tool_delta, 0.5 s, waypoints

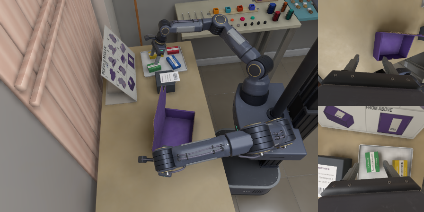R -86 1030 1084, -33 94 -11, -32 0 95, 74. L -9 927 359, 6 94 33, 16 -34 93, 70. Base. Camera 1928, -4 82 57, 100 5 0

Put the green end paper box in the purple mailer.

R478505564500501498500 L500500500500500500500 B500500500
